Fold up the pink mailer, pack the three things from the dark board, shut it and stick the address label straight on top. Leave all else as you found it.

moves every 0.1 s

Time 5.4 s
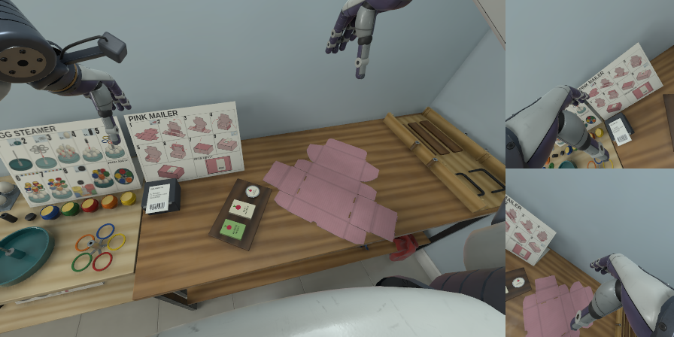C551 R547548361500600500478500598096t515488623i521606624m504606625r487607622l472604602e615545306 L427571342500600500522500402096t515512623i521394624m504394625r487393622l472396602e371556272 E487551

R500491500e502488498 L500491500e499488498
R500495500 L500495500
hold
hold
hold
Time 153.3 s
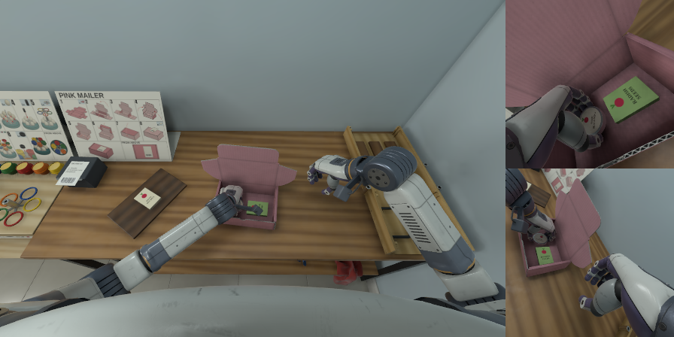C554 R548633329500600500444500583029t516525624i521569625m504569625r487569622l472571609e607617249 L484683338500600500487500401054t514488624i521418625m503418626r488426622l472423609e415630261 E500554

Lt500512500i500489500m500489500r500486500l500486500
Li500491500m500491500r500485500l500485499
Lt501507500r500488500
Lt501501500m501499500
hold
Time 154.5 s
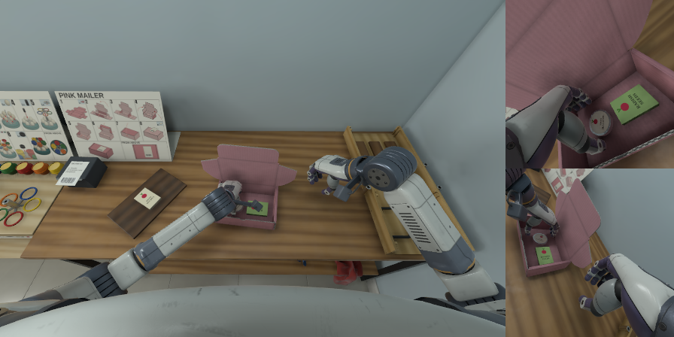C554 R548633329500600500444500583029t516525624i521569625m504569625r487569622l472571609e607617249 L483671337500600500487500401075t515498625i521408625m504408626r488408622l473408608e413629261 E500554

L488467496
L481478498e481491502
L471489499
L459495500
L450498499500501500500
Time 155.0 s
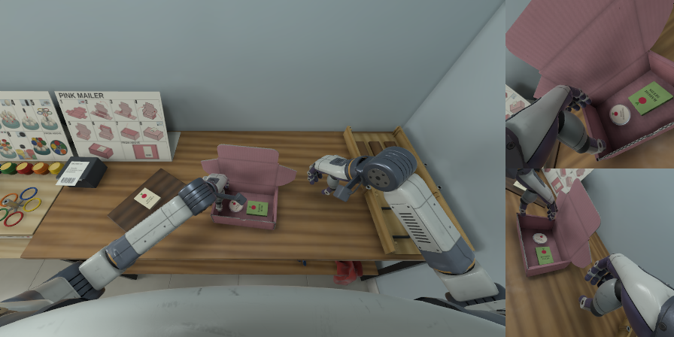C554 R548633329500600500444500583029t516525624i521569625m504569625r487569622l472571609e607617249 L470661335500600500487500401075t515498625i521408625m504408626r488408622l473408608e401624260 E500554

L447499500500502500500
L446501502500504500500
L445501506500507500500
L445503508499509500500
L446504508500510500500e463458495
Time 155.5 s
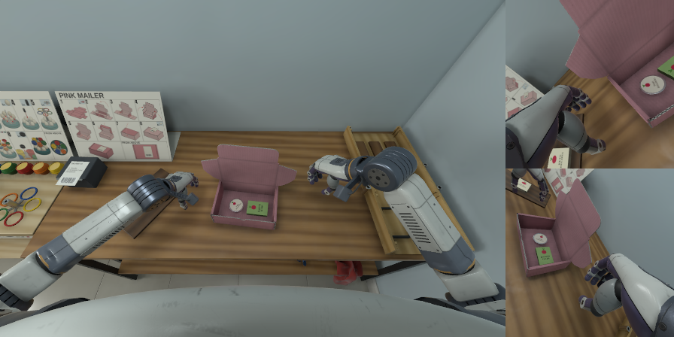C554 R548633329500600500444500583029t516525624i521569625m504569625r487569622l472571609e607617249 L441661338500600500477500403075t515498625i521408625m504408626r488408622l473408608e379607253 E500554

L445504509500510500500
L446503509500510500500
L446503509500511499500
L446504508500511499500
L445504509500510500500
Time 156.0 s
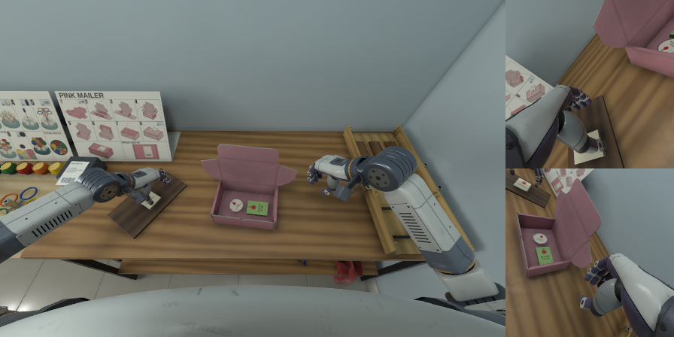C554 R548633329500600500444500583029t516525624i521569625m504569625r487569622l472571609e607617249 L412663343500600500458500409075t515498625i521408625m504408626r488408622l473408608e365586252 E500554

L446504509500510500500
L460502507500508500500
L482500503
hold
hold
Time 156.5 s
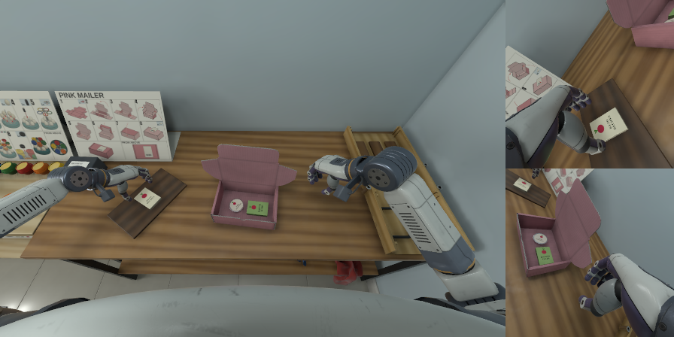C554 R548633329500600500444500583029t516525624i521569625m504569625r487569622l472571609e607617249 L395664345500600500448500414075t515498625i521408625m504408626r488408622l473408608e364582253 E500554

hold
L500503500
L500515499500501500500
L500528499500502500500
L500532499
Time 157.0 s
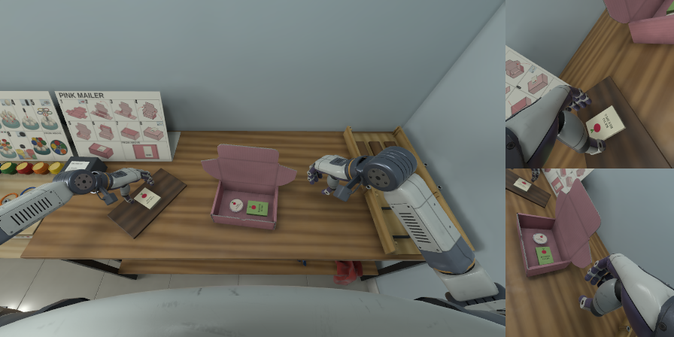C554 R548633329500600500444500583029t516525624i521569625m504569625r487569622l472571609e607617250 L395670345500600500447500415075t515498625i521408625m504408626r488408622l473408608e365586254 E500554

L500528499
L500525500
L500521500
L500512500
hold
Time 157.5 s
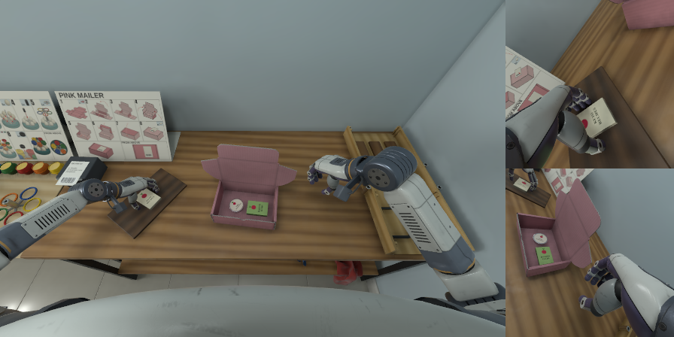C554 R548633329500600500444500583029t516525624i521569625m504569625r487569622l472571609e607617249 L395682345500600500447500415075t515498625i521408625m504408626r488408622l473408608e370594256 E500554

hold
hold
Lt500489500i500512500m500512500r500511500l500512501
hold
Lt500490500i500511500m500512500r500511500l500511500
Lt500492500
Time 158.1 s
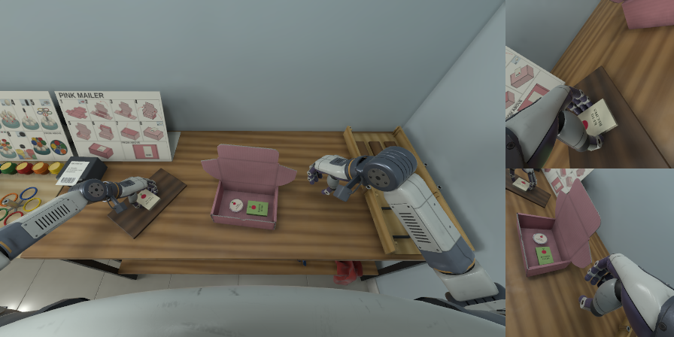C554 R548633329500600500444500583029t516525624i521569625m504569625r487569622l472571609e607617249 L395682345500600500447500415055t515490625i521419625m504419626r488419622l473420609e369594256 E500554

Lt500497500i500501500m500500499r500505500
Lt500490499i500504500m500501499r500501499
Lt500483498i500507499m500503499r500502499
Lt500483498i500508499m500504499
Lt500482498i500511499m500507499r500502500l500503500
hold
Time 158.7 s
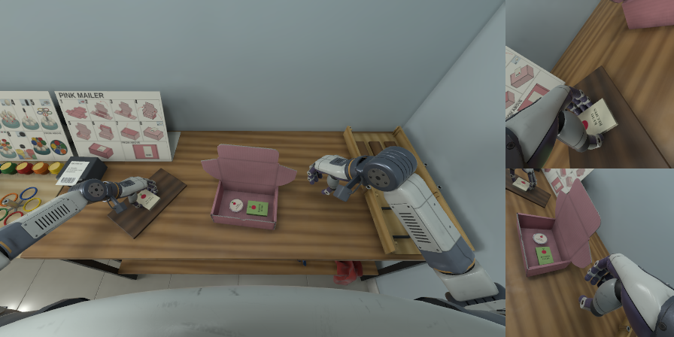C554 R548633329500600500444500583029t516525624i521569625m504569625r487569622l472571609e607617249 L395682345500600500447500415053t516488625i521420626m504420625r487420622l473423609e369594256 E500554

hold
L500480500
L501461500
L505459499500499500500
L512468497500498500500
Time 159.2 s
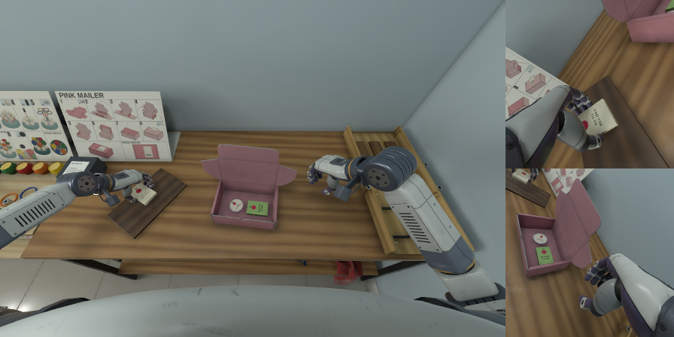C554 R548633329500600500444500583029t516525624i521569625m504569625r487569622l472571609e607617250 L397668345500600500448500415053t516488625i521420626m504420625r487420622l473425609e365586254 E500554

L520478497500496500500
L528485496500494500500
L539491494500491499500
L547495492500490499500
L551496492500489500500
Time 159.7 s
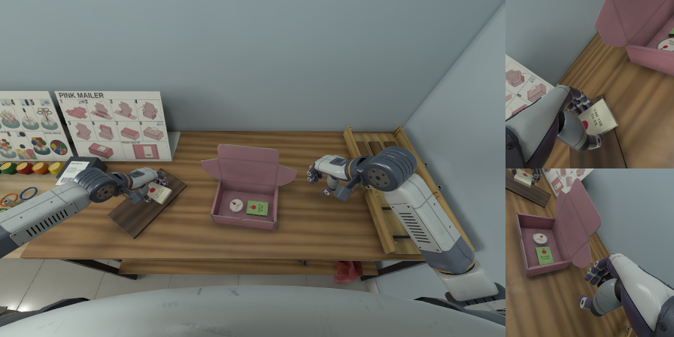C554 R548633329500600500444500583029t516525624i521569625m504569625r487569622l472571609e607617249 L416662341500600500460500408053t516488625i521420626m504420625r487420622l473425609e365586252 E500554

L552496492500488500500
L552497493500487500500
L552497492500488500500
L552497493500489500500
L552498493500491500500
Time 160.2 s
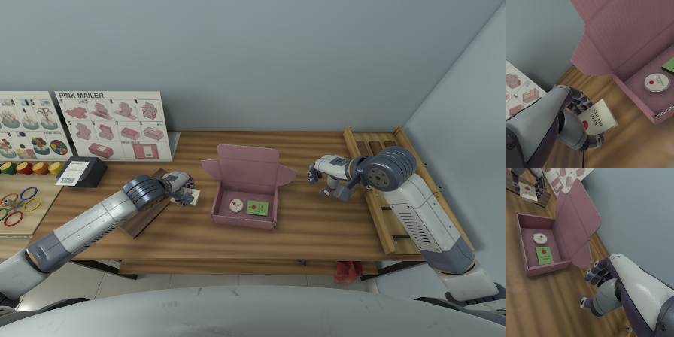C554 R548633329500600500444500583029t516525624i521569625m504569625r487569622l472571609e607617249 L444660337500600500481500402053t516488625i521420626m504420625r487420622l473425609e377606254 E500554

L553499494500494500500
L553499495500496500500
L553500497
L552500498e541523517
L552501497e541519517
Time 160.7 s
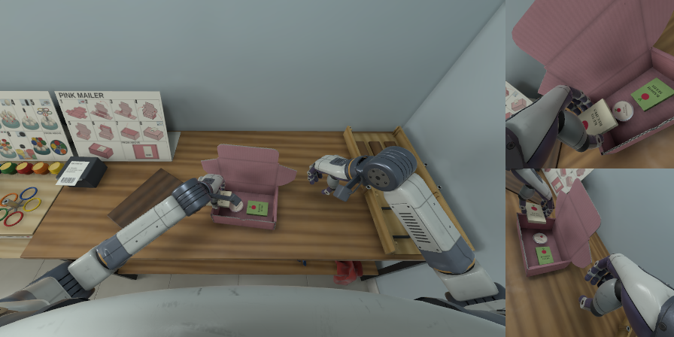C554 R548633329500600500444500583029t516525624i521569625m504569625r487569622l472571609e607617249 L472660335500600500486500401053t516488625i521420626m504420625r487420622l473425609e399622261 E500554

L552501497e542517516
L553501497e545515514
L551501498e544511513
L546504498500500500500e540508510
L540507499t499482497e535506507
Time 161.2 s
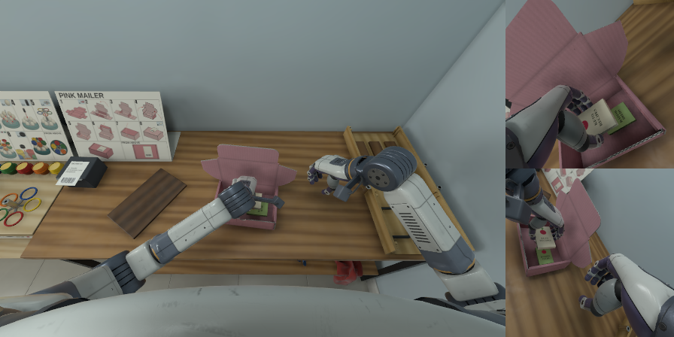C554 R548633329500600500444500583029t516525624i521569625m504569625r487569622l472571609e607617249 L498662333500600500486500401053t516488625i521420626m504420625r487420622l473425609e422629268 E500554

L527512500e524504503
L516518502e514503500
L507526503e506502498
L502533504
L500532503
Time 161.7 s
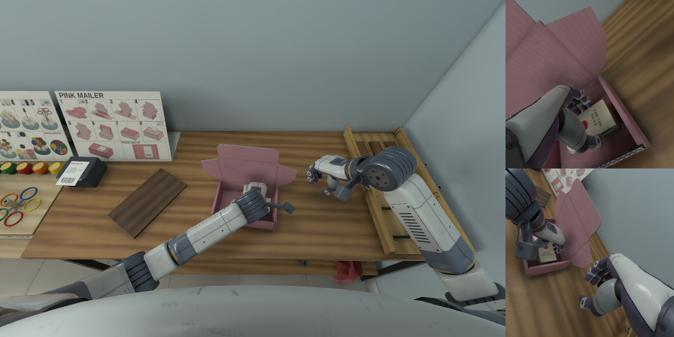C554 R548633329500600500444500583029t516525624i521569625m504569625r487569622l472571609e607617249 L505675335500600500486500401053t515488624i521421626m504420625r487420622l473425609e430631268 E500554

L500525501
L500514500
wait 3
Rt499498500i500502500m500502500r500502500l500502500 L500500500t500491499i499505499m500503499r500501500
Lt499500500i500501500m500501500r500501500
Rr500502500 Lt500502500i500498500m500498500r500498500l500498500
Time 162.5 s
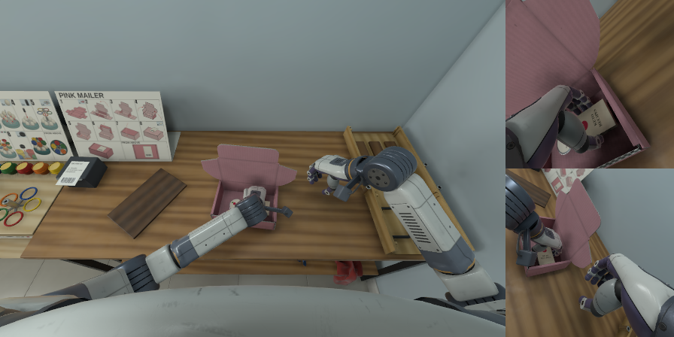C554 R548633329500600500444500583032t515523624i521570625m504570625r487570622l472573609e607617249 L505680335500600500486500401054t514490624i521420625m504420625r487420622l473425609e430632266 E500554

Lt500503500i500495500m500495500r500495500l500495500
Lt501509500i500489500m500489500r500489500l500487500
Lt500508500m500491500l500487500
Lt500504500i500495500m500495500
Ll500496499
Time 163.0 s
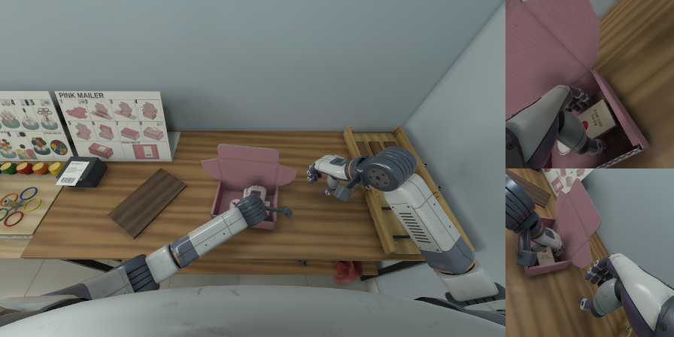C554 R548633329500600500444500583033t515523624i521571625m504571625r487571622l472573609e607617249 L505680335500600500486500401074t515498624i521409626m504409625r487409622l473410609e430632266 E500554

Lt500499500
hold
hold
hold
R497497501500502500500 L500488499
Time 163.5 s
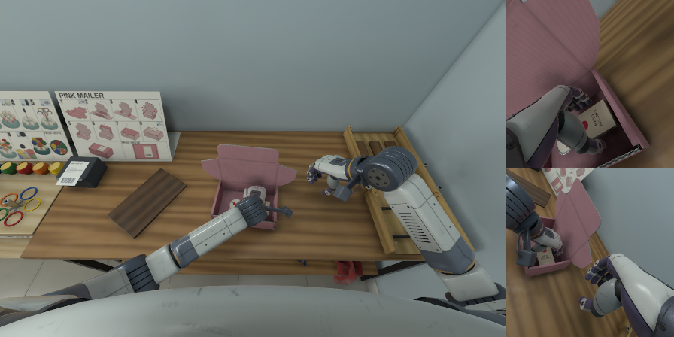C554 R548633329500600500445500583033t515523624i521571625m504571625r487571622l472573609e607617249 L505679335500600500486500401073t515497624i521409626m504409625r487409622l473407608e430632266 E500554

R491492503500506500500 L500467496
R486488504500508500500 L496457496500503500500e491496508
R485487504500509500500 L491464497500507500500e484493510
R485487505500509499500 L486476499500512501500
R485487505500509499500 L482486500499515500500
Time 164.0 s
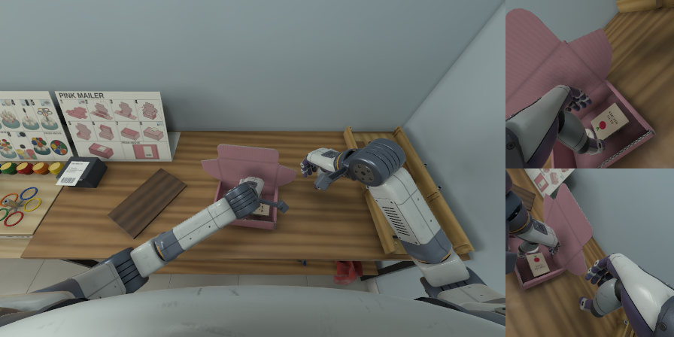C554 R541626331500600500458500591033t515523624i521571625m504571625r487571622l472573609e600621257 L501662333500600501474501404073t515497624i521409626m504409625r487409622l473407608e423629269 E500554

R485487505500509500500 L480493502499517500500
R485487505500509500500 L480497502500518500500
R485488504500509500500 L480499503500518500500
R485487504500509500500 L480500503500518500500
R485487505500509500500 L480500502500518500500
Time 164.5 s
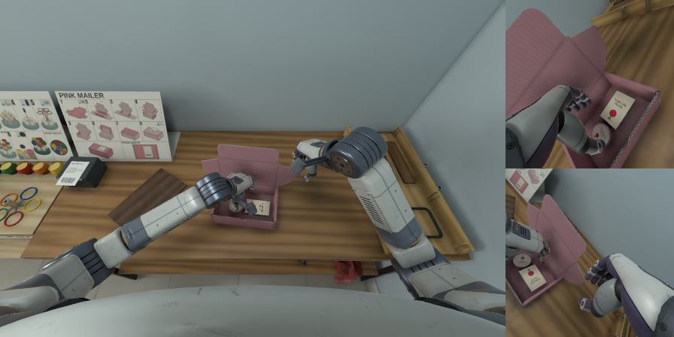C554 R533619334500600500474500597033t515523624i521571625m504571625r487571622l472573609e590623268 L490661334499600501443500418073t515497624i521409626m504409625r487409622l473407608e406622272 E500554

R485487505500509500500 L480500502499518499500
R485488505500508500500 L480500502499518499500
R484488506500509500500 L479500503500518500500
R482489507500509501500 L479500503500518500500
R481490508501508501500 L480501502499517500500
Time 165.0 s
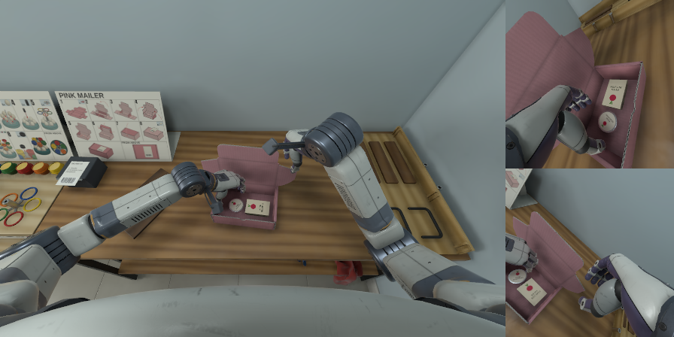C554 R524613337499600500491500600033t515523624i521571625m504571625r487571622l472573609e578622279 L479661336499600500419500441073t515497624i521409626m504409625r487409622l473407608e392611276 E500554

R480491510501507502500 L480500502499517500500
R480493511501505503500e482496515 L480500502500518500500
R479496512502504503500e491493514 L480500503500518500500
R479499513502503504500e498490514 L480500503500518500500
R479500514502503505500e500490514 L480500503500518500500
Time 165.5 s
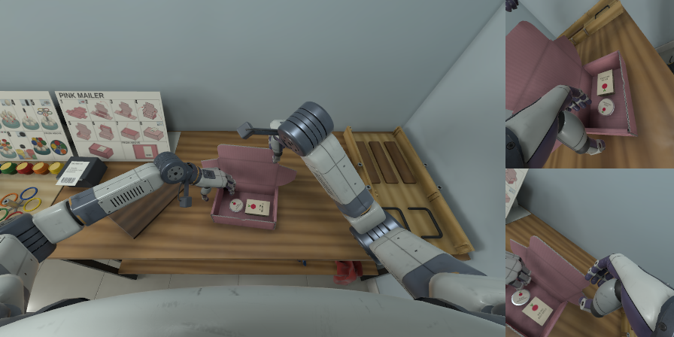C554 R513610344493600503499497600033t515523624i521571625m504571625r487571622l472573609e571619287 L468661337499600501404500471073t515497624i521409626m504409625r487409622l473407608e385601279 E500554

R480500514502502504500e496493511 L480500502499518500500
R478500515503502504500e493494510 L479500502499518500500
R477500515503502505500e495492510 L479500502500518500500
R478501514502502505500e498490512 L480501503500518500500
R479500514502502505500e498489512 L481500503500518500500
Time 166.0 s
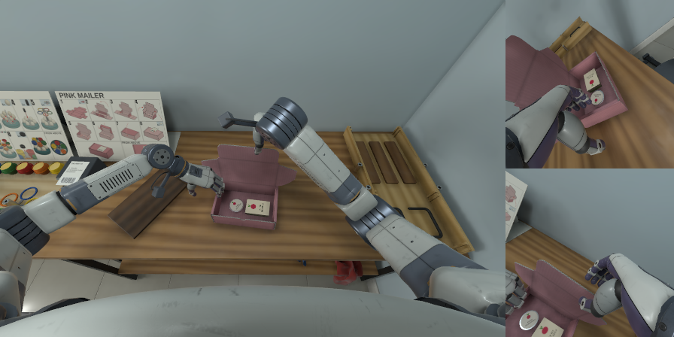C554 R501611352486599508504493600033t515523624i521571625m504571625r487571622l472573609e569614294 L457661339500600500400500504073t515497624i521409626m504409625r487409622l473407608e383597281 E500554

R484500511502501504500e498492510 L486500502500514500500
R492500505e500496504 L493500501500507500500
L498500500
hold
hold
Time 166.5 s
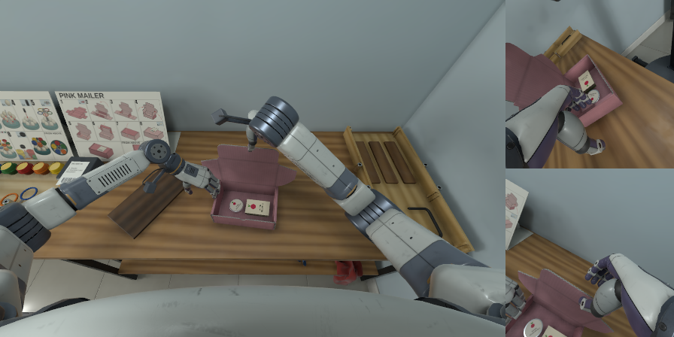C554 R498611354483598509504491600033t515523624i521571625m504571625r487571622l472573609e568612297 L454661339500600500401500513073t515497624i521409626m504409625r487409622l473407608e383596282 E500554

hold
R501516501 L500507501
R501531501 L500514501
R501536500 L501516500
R500531499 L501512500
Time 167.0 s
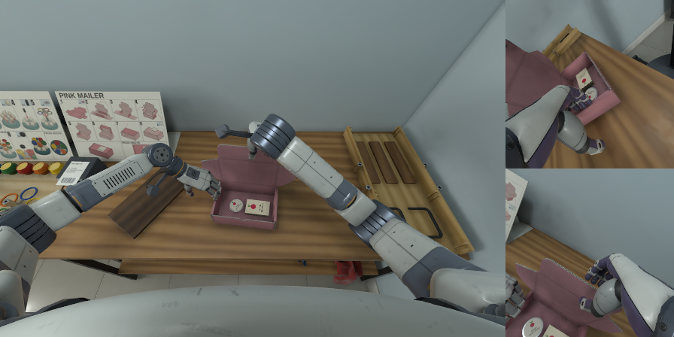C554 R498623354483598509504491600033t515523624i521571625m504571625r487571622l472573609e570616292 L455666339500600500401500513072t515497624i521409626m505410625r487409622l473407608e385598282 E500554

R500520499 L500507500
hold
Lm499498501
L499506500
hold
Lm499498502
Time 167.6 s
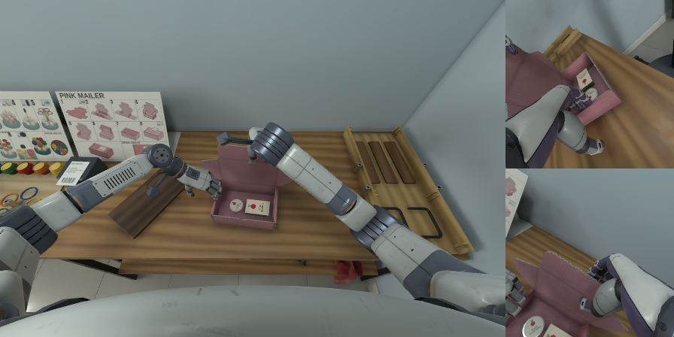C554 R498626354483598509504491600033t515523624i521571625m504571625r487571622l472573609e571618289 L455666340501600501401501513073t515497624i521409626m505410624r487409622l473407608e385599282 E500554

hold
R499500502 Li500500499m499497502
Lm498497502
R500500502
Lm498497502
Li500500501
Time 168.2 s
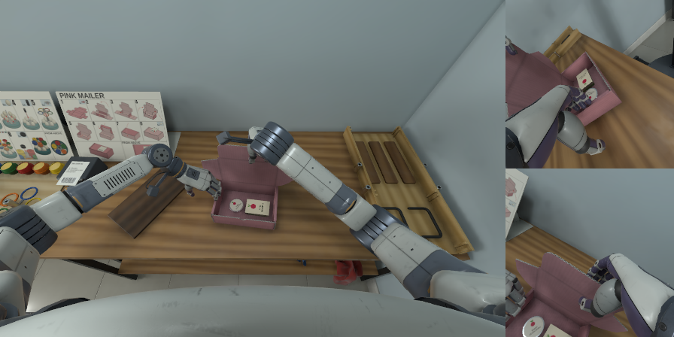C554 R498625355483598509504491600033t515523624i521571625m504571625r487571622l472573609e571618290 L455666340502600501401501514073t515497624i521409625m504410625r487409622l473407608e385599282 E500554

Rt500505500i500495500m500495500r500495500l500495500
hold
Rt500505500i500495500m500495500r500495500l500495500 Lm498496502
Rt500504500i500495500m500495500r500495500l500495500
Rt500504500i500495500m500495500r500495500l500495500
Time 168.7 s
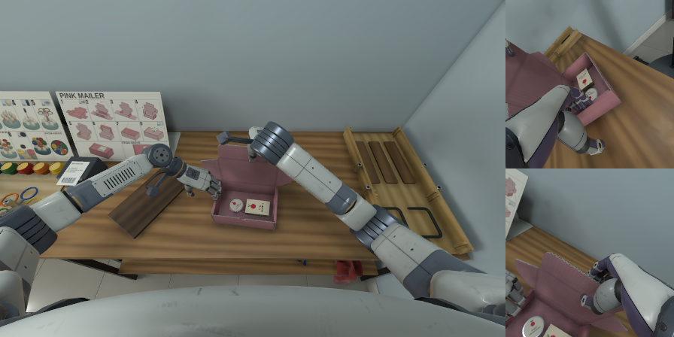C554 R498625355483598509504491600019t515529624i521564625m504563625r487564622l472566609e571618290 L455666340502600501401502514073t515497624i521409626m504410625r487409622l473407608e385599282 E500554

Rt500504500i500495500m500495500r500495500l500494500
Rt500504500i500495500m500495500r500494500l500494500
Rt500504500i500495500m500495500r500495500l500494500 L499507500
Rt500504500i500495500m500495500r500494500l500494500
Rt500504500i500495500m500494500r500494500l501494500 Lm499495502
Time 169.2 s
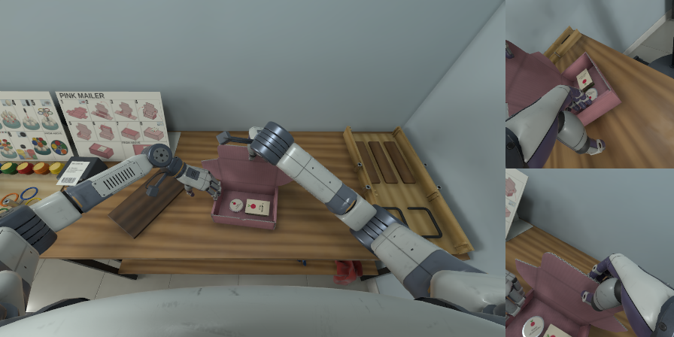C554 R498625355483598509504491600005t515535624i521556626m504555626r487555622l472556609e571618290 L455666340502600501401502514073t515497624i521409626m504410625r487409622l473407608e385599282 E500554

Rt500504500i500494500m500494500r500494500
Rt500504500
Rt500501500i500498499m500499499r500497500l500498500
Rt501508497i499495498m500498498r500496500l500495500 Lm498495501
Rt502516493i499491496m500496497
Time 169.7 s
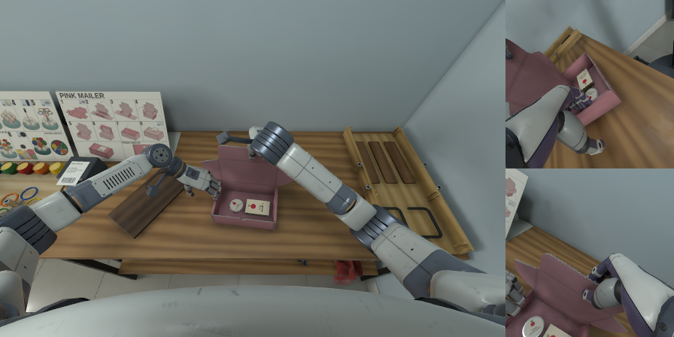C554 R498625355483598509504491600000t515538624i521552626m504551625r487549622l472550610e571618290 L455666340502600501401502513073t515497624i521409626m504409626r487409622l473407608e385599282 E500554

Rt502522491i499488495m501495497r501496498
Rt502520492m501495498r501495498
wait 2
R500501501500501500500
R500501500504501500500t502520492
R500501497510500500500
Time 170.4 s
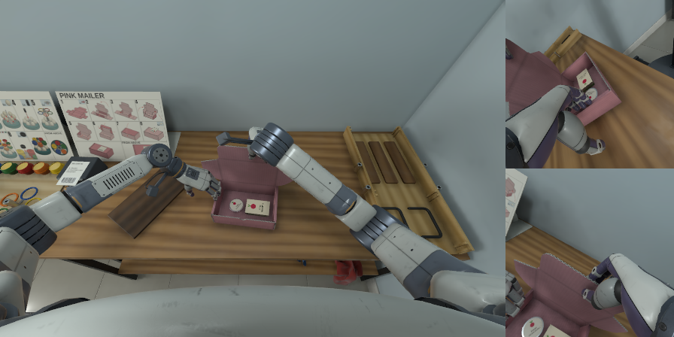C554 R498625354483598512505489599000t515538624i521552625m504551625r487549623l473549610e571618289 L455666340502600501401502514073t515497624i521409626m504409625r487409622l473407608e385599282 E500554

R499501495516500500500e512506488
R499501495518501499500
R499501495517501499500
R499502495517500500500 Lm499495501
R500502495518500500500
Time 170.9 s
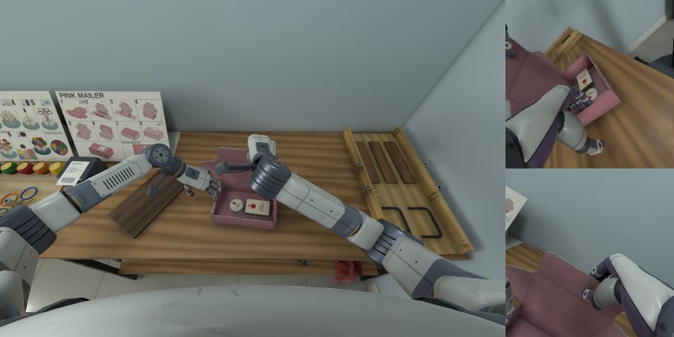C554 R498625352485590541504459591000t516538624i521552625m504550625r487548622l472550610e577622282 L455666339502600501401502514073t515497624i521409626m504409625r487409622l473407608e385599282 E500554

R499502494518500500500t501520492m500497498r502495497l501498499
R499503494517500500500
R499504494518500500500e508505485
R499505494518501500500m500497499r500497498e507505486
R499505493518501500500
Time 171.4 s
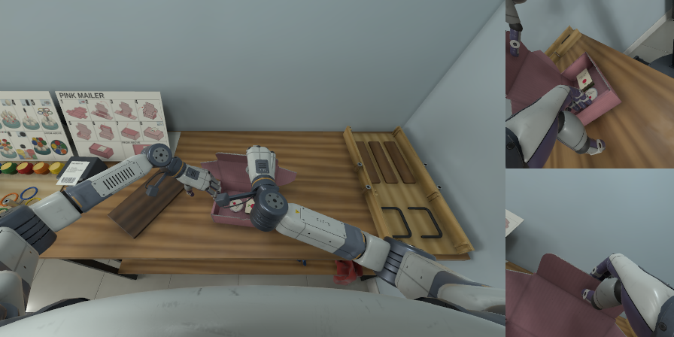C554 R497626349486572568503432573000t516538624i521552625m504550625r488548622l473550610e581625273 L454666340502600501401502513073t515497624i521409626m504409625r487409622l473407608e385599282 E500554

R499506493518501500500
R499508493518500500500 Lm499496501
R499510493518500500500
R499513494518501500500
R499515495518501500500
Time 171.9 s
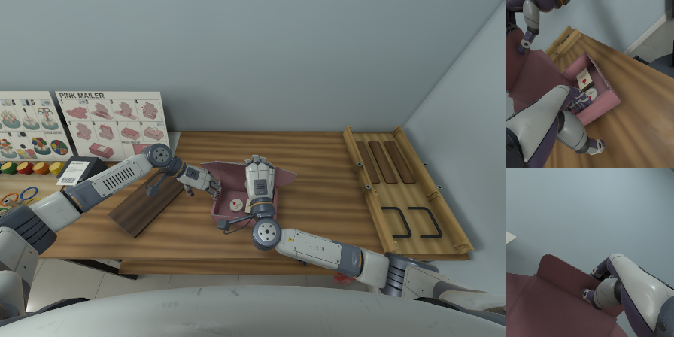C554 R496628345487547587502412547000t515538624i521552625m504551625r487549622l472550610e582627266 L454666340502600501401501513073t515497624i521409626m504409625r487409622l473407608e385599282 E500554

R500517496518500500500e496501501
R500518498517500500500r502495498l502496498
R500519501517500500500
R500519503517500501500 Lm499496502
R500518503517500501500
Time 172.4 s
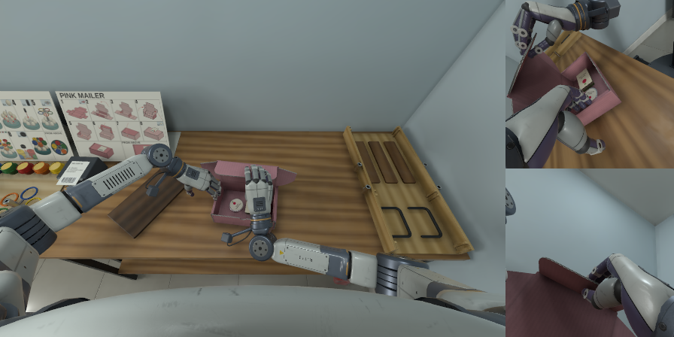C554 R496633343488515598500401515000t515539624i521552625m504552626r487551623l473550609e579628268 L454666340501600501401501513073t515497624i521409626m504409625r487409622l473407608e385599283 E500554

R500515503512500501500i499490496r501493497l501498499
R500510503505500501500
hold
R500504504499500501500
hold
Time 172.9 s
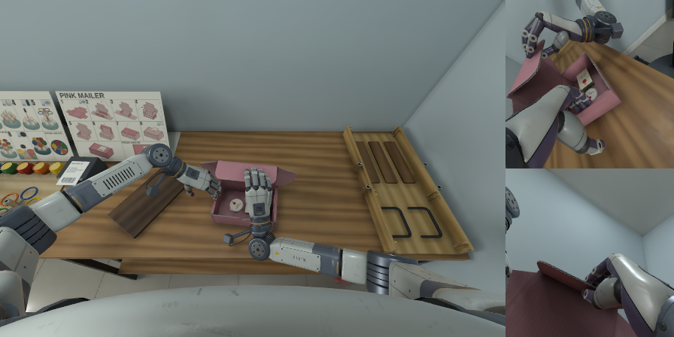C554 R496635343488502599499400502000t514538624i522551625m504552626r487551623l473550609e575629269 L454666340502600501401501513073t515497624i521409626m504410625r487409622l473407608e385599282 E500554

R500501502500500500500t503520492r502492496l500499499
hold
Lm500495501
hold
Rt503518493i498492497r501494497l500499500
Rt501508497i499496498m500498499r500497499l500499500
Rt500499500i501500500m500501500r500501500l500501500
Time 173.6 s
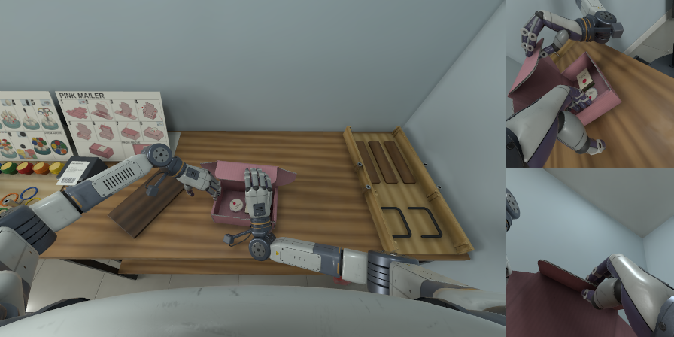C554 R496634342487502599499400502000t515538624i521552625m504552626r487551622l473551609e576628269 L454666340502600501401501513073t515497624i521409626m504409625r487409622l473407608e385599282 E500554

Rt500497500i501502500m500503500r500502500l500502500
Rt500496500i501505500m500504500r500504500l500503500 Lm499496501
Rt500488500i500513500m500513499r500514500l498518500
Rt500485500i500519499m500520500r499522498l500524500
Ri498518498m501517499r500520498l501521499
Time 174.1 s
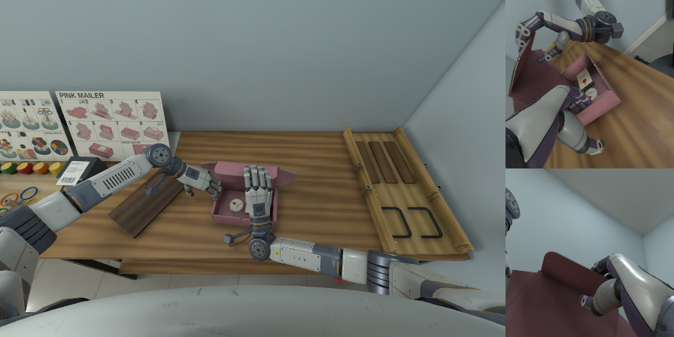C554 R496635342487502599499400502031t514524624i522570625m504570625r487571622l472573610e576628269 L454666340502600501401502513073t515497624i521409626m504409625r487409622l473407608e385599282 E500554

Ri498514497m501511499r501509499l502509499 Lm498496502
Ri499503500m500501500r501500500l501504499
Ri500497501l500501500
Rm500497501
Ri500497501l500499500
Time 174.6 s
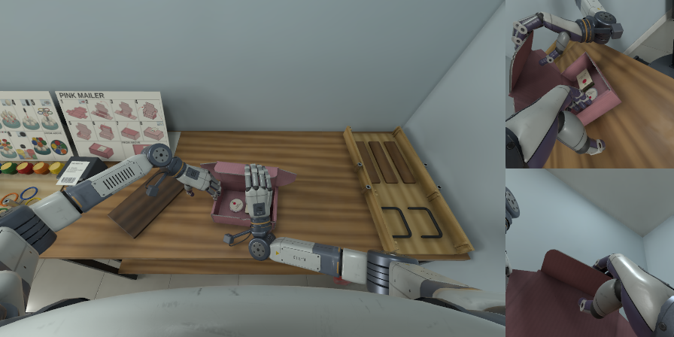C554 R496635342487502599499400502038t514520624i521574625m504573626r488574621l473579609e576628269 L455666340502600501401502513073t515497624i521409626m504409625r487409622l473407608e385599282 E500554

R500510501496500501500m500499500l500498500
R500521499491500501500l500497500
R501522499487500501500
R501516501483500501500i500497499l500498501
R501512502481500501500m500496499r500497500
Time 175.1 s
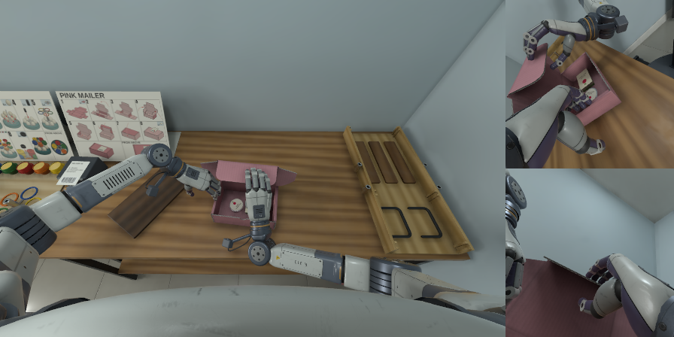C554 R496642342487522597501403522041t514520624i521575625m504578626r487577622l473576609e576630266 L455666340502600501401502513073t515497624i521409626m504409625r487409622l473407608e385599283 E500554

R502510503481500501500i500496500m500494499r500496500l499499500
R501503501m500492498r500494500 L500504501
R500494498499500500500m500489497r500492499 L500501501m500496501
R499487492504500500500i500501500m500493499r500495500 L500497501
R498489484 L500494500
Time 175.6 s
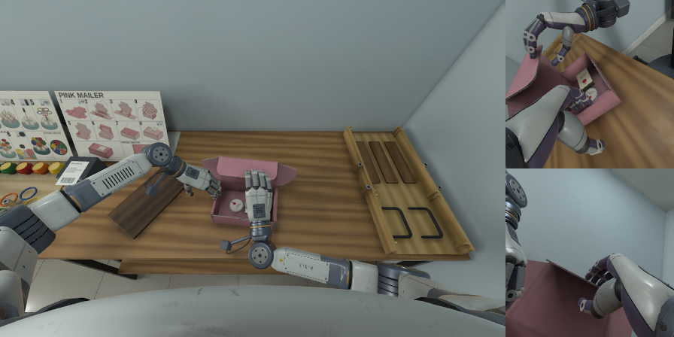C554 R496640338487530594502405531036t514520624i521572626m504571625r487571622l472575609e579630261 L454665339500600500401500513075t515497624i521409626m504406626r487409622l473407608e385598281 E500554

R497491474499500500500m500497500r500499500 L500492500m500500499
R496493466497500500500 L500491499m500503499
R495495461496500500500m500499500r500502500 L500491500
R495496460496500500500m500500499r500503500e502503480 L500491500m500502500
R496497471497500500500m500501500e501502487 L500494500
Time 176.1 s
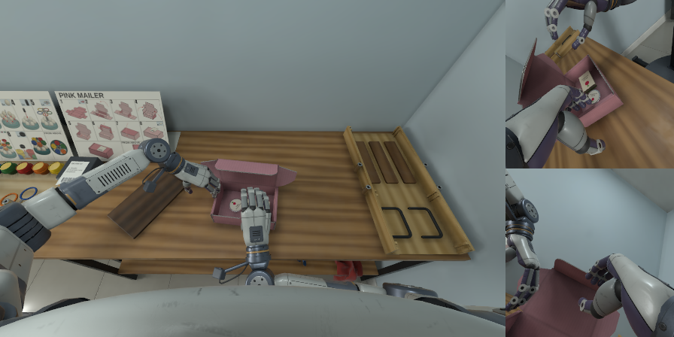C554 R493637319487536592501407537036t514520624i521573626m504569624r487572622l472575609e581631252 L454660339500600500401500513073t515497624i521409626m504409626r487409622l473407608e383597282 E500554

R499498489m500503501 L500498500
Rm500503501
hold
hold
hold
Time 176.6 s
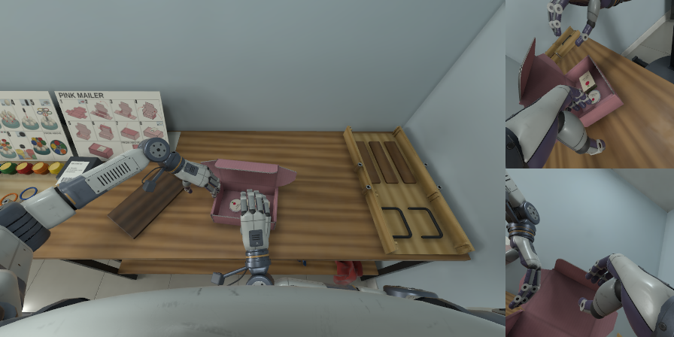C554 R493637318487537592502407537037t514520624i521573626m504573625r487573622l472575609e581632251 L454660339500600500401500513073t515497624i521409626m504409626r487409622l473407608e383596282 E500554

R500500499
R499501498
hold
hold
hold
R509498501496500503500i500499500r500496500l500496500 L496497501498493499500t500491500i500507500m500508500r500508500l500508501
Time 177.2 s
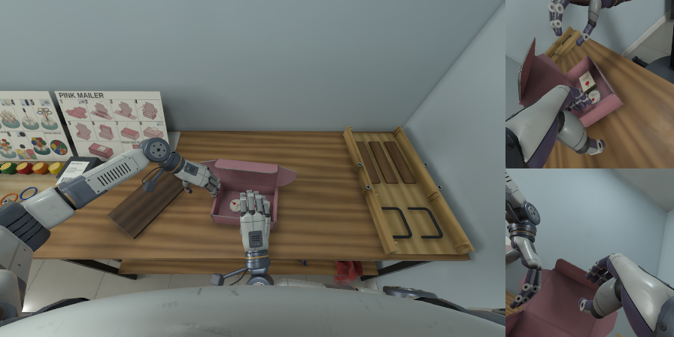C554 R493637318487537592502407537037t514520624i521573626m504573625r487573622l472575609e581632251 L454660339500600500401500513073t515497624i521409626m504409626r487409622l473407608e383596282 E500554

R518496501492501505500t501506499i500496499m500498499 L492493502495486498500t500488500i500511500m500512500r500512500l500512501
R522494500491501505500t501504500i500496500m500496500 L491492501494484498500t500488500i500510500m500512500r500512500l500513500
R521494500491501505500t501506500i500497500m500498500 L491492502495484498500t500489500i500511500m500512500r500512500l500511500
R521495501491501506500t500501501m500498500 L491492502495483497500t500490500i500512500m500511500r500511500l500505500
R521495501492501506500t500505499i500497499m500498499 L491492502495483497500t500492500i500506500m500506500r500505500l500505500
